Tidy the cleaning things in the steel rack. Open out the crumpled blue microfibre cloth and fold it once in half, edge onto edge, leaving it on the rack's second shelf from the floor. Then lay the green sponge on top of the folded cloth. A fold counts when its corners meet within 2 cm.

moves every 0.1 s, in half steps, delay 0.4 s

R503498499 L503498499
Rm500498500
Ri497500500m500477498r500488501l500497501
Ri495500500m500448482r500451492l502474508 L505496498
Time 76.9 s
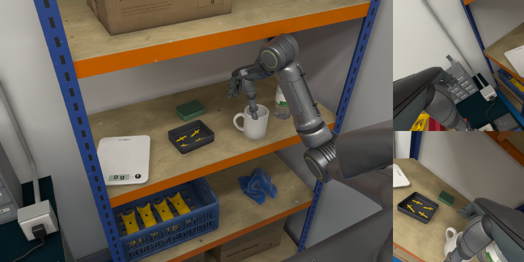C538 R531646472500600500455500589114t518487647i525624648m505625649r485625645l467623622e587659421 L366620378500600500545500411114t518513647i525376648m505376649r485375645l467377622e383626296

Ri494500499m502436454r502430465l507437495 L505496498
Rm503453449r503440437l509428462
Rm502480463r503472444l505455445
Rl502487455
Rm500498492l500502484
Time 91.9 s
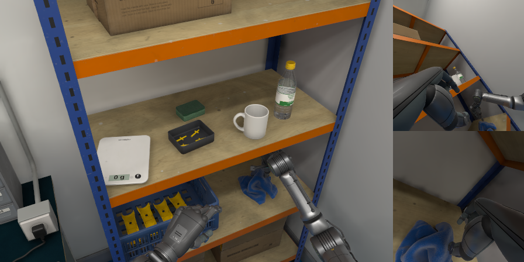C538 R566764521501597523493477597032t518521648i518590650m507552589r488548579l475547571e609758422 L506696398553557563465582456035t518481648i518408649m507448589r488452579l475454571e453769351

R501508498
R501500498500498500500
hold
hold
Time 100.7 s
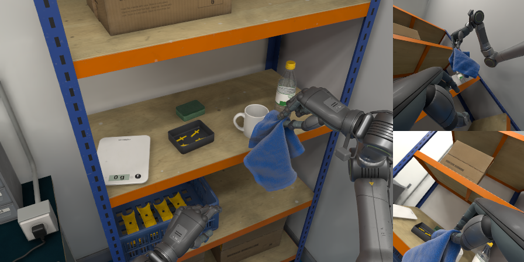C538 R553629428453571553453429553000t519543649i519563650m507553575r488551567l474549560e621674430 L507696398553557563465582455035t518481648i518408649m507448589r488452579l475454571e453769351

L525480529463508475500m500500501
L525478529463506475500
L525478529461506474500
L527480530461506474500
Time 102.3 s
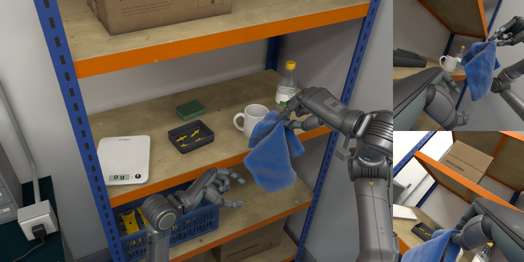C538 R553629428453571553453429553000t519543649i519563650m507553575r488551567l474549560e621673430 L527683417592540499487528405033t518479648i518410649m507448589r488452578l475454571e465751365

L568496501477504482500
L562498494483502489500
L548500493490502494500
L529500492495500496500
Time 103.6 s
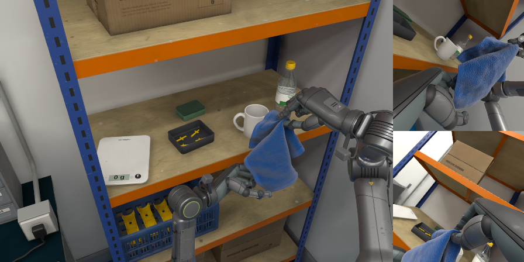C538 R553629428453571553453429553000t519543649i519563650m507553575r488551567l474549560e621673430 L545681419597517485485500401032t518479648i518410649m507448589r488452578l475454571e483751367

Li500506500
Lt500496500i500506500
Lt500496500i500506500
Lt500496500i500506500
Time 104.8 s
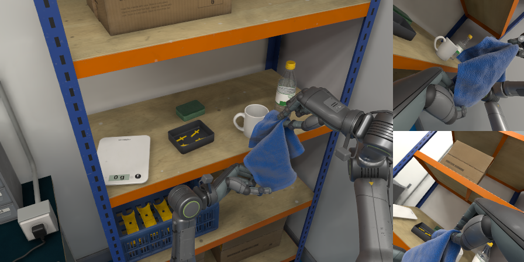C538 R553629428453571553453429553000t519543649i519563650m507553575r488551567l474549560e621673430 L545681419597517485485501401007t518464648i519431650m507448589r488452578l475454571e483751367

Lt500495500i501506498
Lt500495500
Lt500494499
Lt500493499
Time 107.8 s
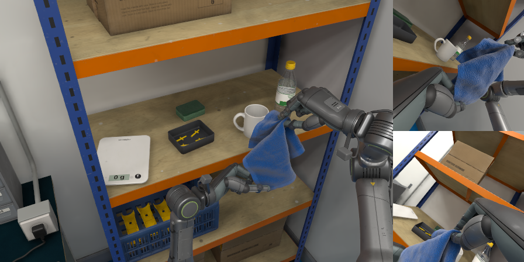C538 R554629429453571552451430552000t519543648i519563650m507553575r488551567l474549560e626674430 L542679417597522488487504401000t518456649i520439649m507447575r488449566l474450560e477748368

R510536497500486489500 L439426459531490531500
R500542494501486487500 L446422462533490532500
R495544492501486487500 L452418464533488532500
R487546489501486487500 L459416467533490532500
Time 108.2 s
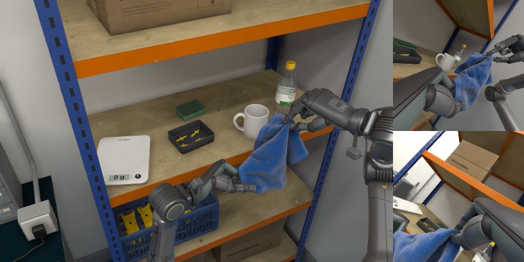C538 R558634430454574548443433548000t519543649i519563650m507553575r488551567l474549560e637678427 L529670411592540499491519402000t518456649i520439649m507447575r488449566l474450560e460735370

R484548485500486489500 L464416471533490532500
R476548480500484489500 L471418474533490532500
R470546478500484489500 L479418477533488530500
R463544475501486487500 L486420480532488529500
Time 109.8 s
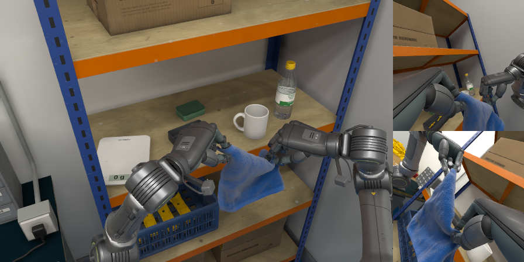C538 R547657422460583537421448531000t520542649i519563650m507553575r488551567l474549560e630689432 L513633401555570547484563424000t518456649i520439649m507447575r488449566l474450560e444688369

Rt499478500i499524499m500499510r500498509l501498507
Ri499518498
Rt500493500i500508499m500500503r500498504l500501503
Ri500502500l500500502
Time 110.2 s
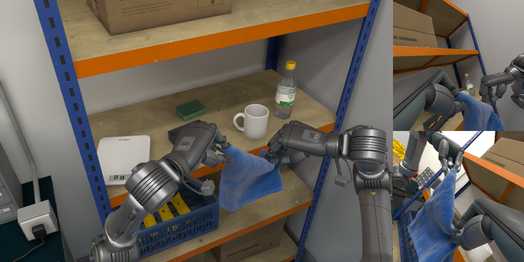C538 R547657422460584537421448531002t519541648i519568650m507553579r488550570l474548564e630689432 L513633401555569547484563424000t518456649i520439649m507447575r488449566l474450560e444688369

Rm500500501r500500501
Rt500501500
hold
hold
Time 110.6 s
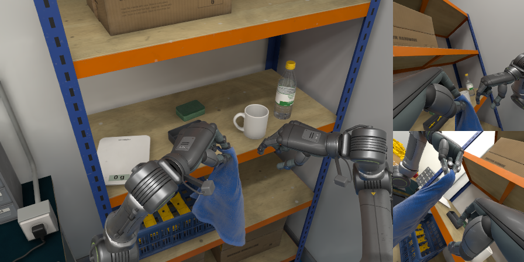C538 R547657422460584537421448531032t518521648i518590649m507552588r488548578l474547570e630689432 L513633401555569547484563424000t518456649i520439649m507447575r488449566l474450560e444688369

hold
hold
hold
R507510505501496496500
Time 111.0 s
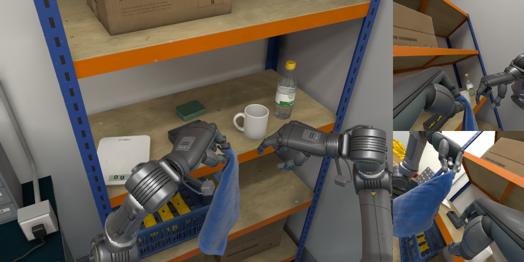C538 R547657422460584537421448531031t518522648i518590649m507552588r488548579l474546571e630689432 L513633401555569547484563424000t518456649i520439649m507447575r488449566l474450560e444688369

R515526512501490492500
R520542521501486487500
R517550522499482485500
R511554517500480483500
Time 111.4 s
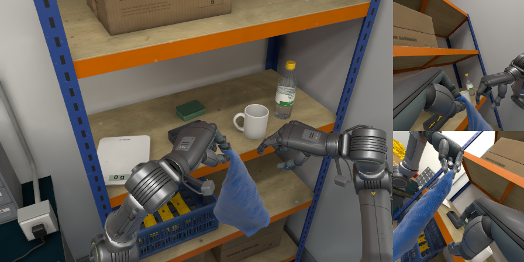C538 R547657422460584537421448531031t518522648i518590649m507552588r488548579l474546571e630689432 L513633401555569547484563424000t518456649i520439649m507447575r488449566l474450560e444688369

R501558513501478481500
R496560509502478479500
R493560508500478478500
R493558506501480481500
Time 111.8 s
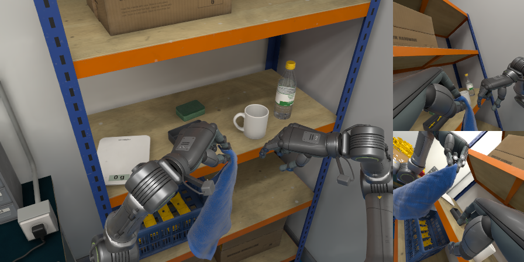C538 R550665425463586534414454524031t518522648i518590649m507552588r488548579l474546571e638696430 L513633401555570547484563424000t518456649i520439649m507447575r488449566l474450560e444688369

R493552506500482483500
R497536503501488487500
R497518501
hold
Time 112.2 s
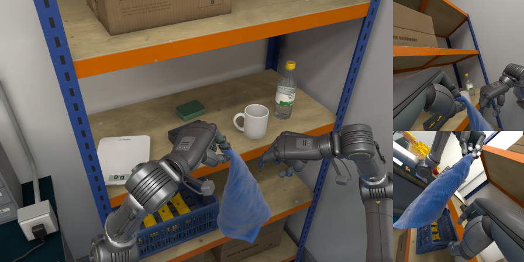C538 R550676427470590530407465512031t518522648i518590649m507552588r488548579l474546571e636703431 L513633401555569547484563424000t518456649i520439649m507447575r488449566l474450560e444688369

hold
hold
hold
hold
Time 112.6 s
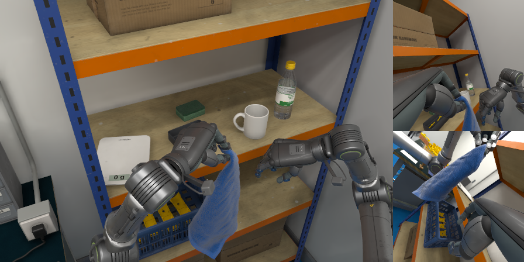C538 R550682428474592528404471505031t518522648i518590649m507552588r488548579l474546571e634706431 L513633401555570547484563424000t518456649i520439649m507447575r488449566l474450560e444688369

hold
hold
hold
hold
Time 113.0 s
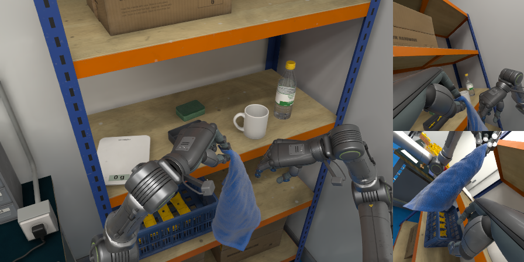C538 R550682428474592528404471505031t518522648i518590649m507552588r488548579l474546571e634706431 L513633401555569547484563424000t518456649i520439649m507447575r488449566l474450560e444688369

hold
hold
hold
hold
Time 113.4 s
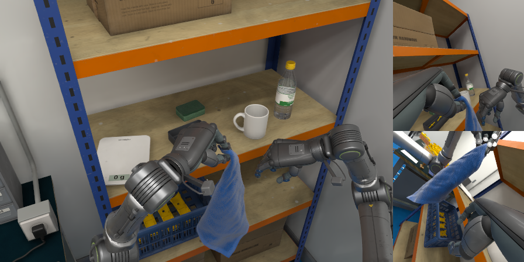C538 R550682428474592528404471505031t518522648i518590649m507552588r488548579l474546571e634706431 L513633401555569547484563424000t518456649i520439649m507447575r488449566l474450560e444688369

hold
hold
hold
hold
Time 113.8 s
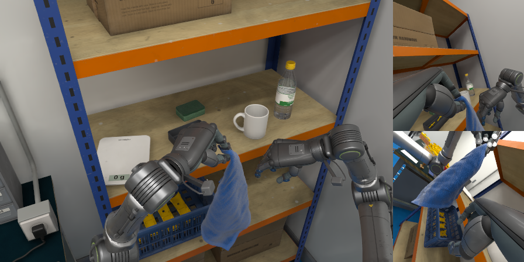C538 R550682428474592528404471505031t518522648i518590649m507552588r488548579l474546571e634706431 L513633401555569547484563424000t518456649i520439649m507447575r488449566l474450560e444688369

hold
hold
hold
hold
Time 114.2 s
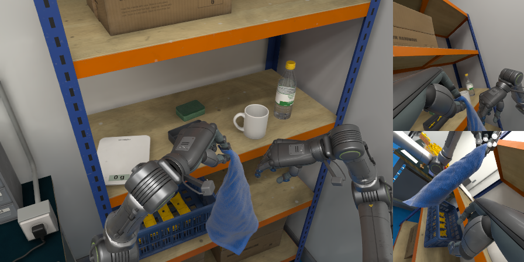C538 R550682428474592528404471505031t518522648i518590649m507552588r488548579l474546571e634706431 L513633401555569547484563424000t518456649i520439649m507447575r488449566l474450560e444688369

hold
hold
hold
hold
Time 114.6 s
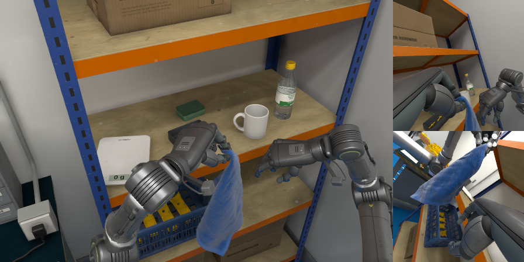C538 R550682428474592528404471505031t518522648i518590649m507552588r488548579l474546571e634706431 L513633401555569547484563424000t518456649i520439649m507447575r488449566l474450560e444688369

hold
hold
hold
hold
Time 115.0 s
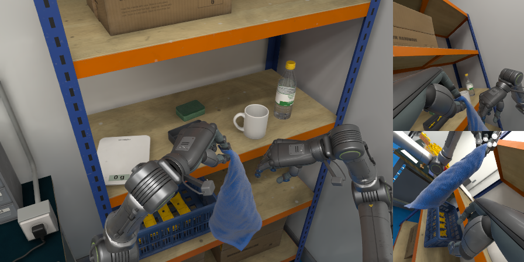C538 R550682428474592528404471505031t518522648i518590649m507552588r488548579l474546571e634706431 L513633401555569547484563424000t518456649i520439649m507447575r488449566l474450560e444688369

hold
hold
hold
hold
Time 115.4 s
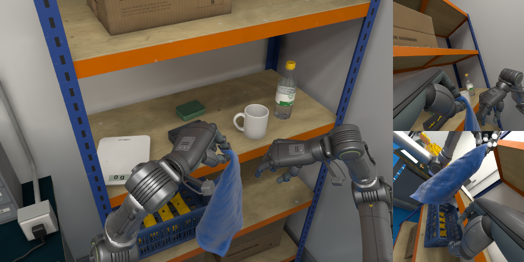C538 R550682428474592528404471505031t518522648i518590649m507552588r488548579l474546571e634706431 L513633401555569547484563424000t518456649i520439649m507447575r488449566l474450560e444688369

hold
hold
hold
hold
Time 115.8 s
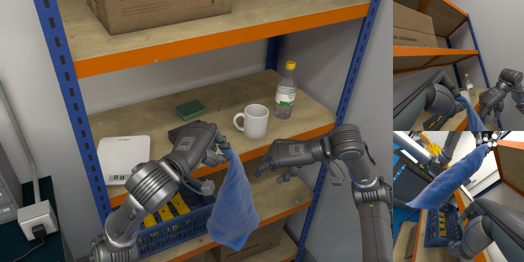C538 R550682428474592528404471505031t518522648i518590649m507552588r488548579l474546571e634706431 L513633401555569547484563424000t518456649i520439649m507447575r488449566l474450560e444688369

hold
hold
hold
hold
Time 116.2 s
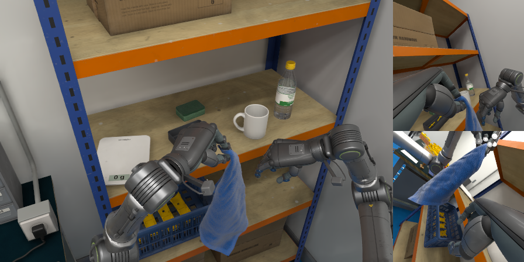C538 R550682428474592528404471505031t518522648i518590649m507552588r488548579l474546571e634706431 L513633401555569547484563424000t518456649i520439649m507447575r488449566l474450560e444688369

hold
hold
hold
hold
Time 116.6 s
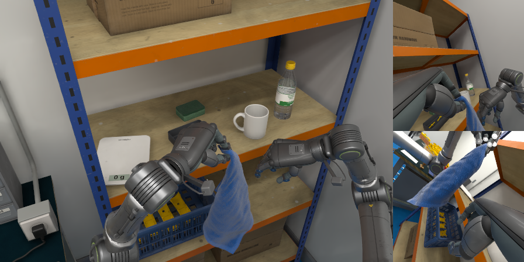C538 R550682428474592528404471505031t518522648i518590649m507552588r488548579l474546571e634706431 L513633401555569547484563424000t518456649i520439649m507447575r488449566l474450560e444688369

hold
hold
hold
hold
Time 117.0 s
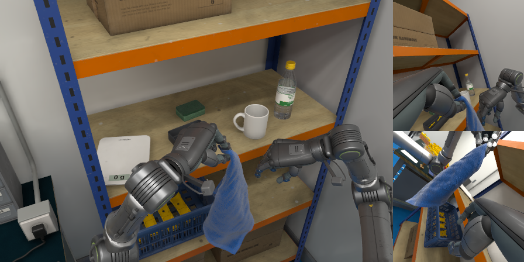C538 R550682428474592528404471505031t518522648i518590649m507552588r488548579l474546571e634706431 L513633401555569547484563424000t518456649i520439649m507447575r488449566l474450560e444688369

hold
hold
hold
hold
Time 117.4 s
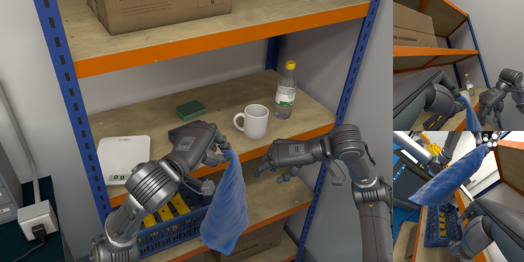C538 R550682428474592528404471505031t518522648i518590649m507552588r488548579l474546571e634706431 L513633401555569547484563424000t518456649i520439649m507447575r488449566l474450560e444688369

hold
hold
hold
hold
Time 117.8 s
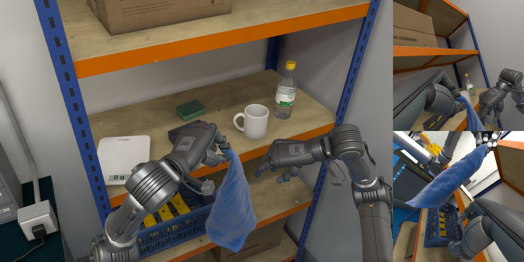C538 R550682428474592528404471505031t518522648i518590649m507552588r488548579l474546571e634706431 L513633401555569547484563424000t518456649i520439649m507447575r488449566l474450560e444688369

hold
hold
hold
hold
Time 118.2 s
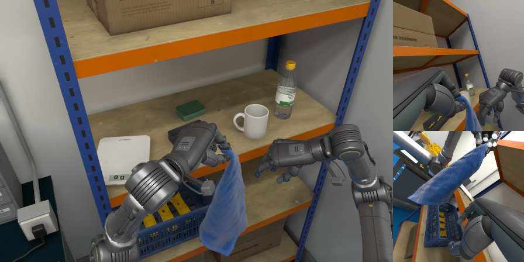C538 R550682428474592528404471505031t518522648i518590649m507552588r488548579l474546571e634706431 L513633401555569547484563424000t518456649i520439649m507447575r488449566l474450560e444688369

hold
hold
hold
hold
